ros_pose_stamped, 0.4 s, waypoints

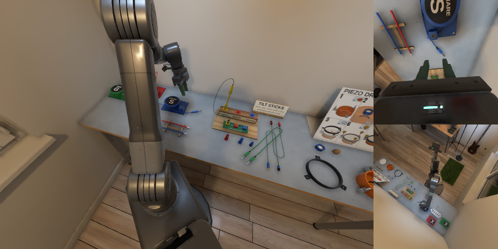R 468 -350 178, -19 -16 -97, 65 -76 0, 34. Base. Head -30 52. Camera -103 -39 690, 53 -30 -79, -50 -87 0
pose: {position: {x: 0.4682, y: -0.3505, z: 0.1780}, orientation: {x: 0.931, y: 0.341, z: -0.120, w: 0.043}}
gripper: {position: 0.0344}
base: {forward: 0.0000, left: 0.0000, turn_left: 0.000}
head: {pan: -0.518, tilt: 0.906}

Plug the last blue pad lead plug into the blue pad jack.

pose: {position: {x: 0.4293, y: -0.4077, z: 0.0719}, orientation: {x: 0.810, y: 0.524, z: -0.220, w: 0.141}}
base: {forward: 0.0000, left: -0.0001, turn_left: 0.000}
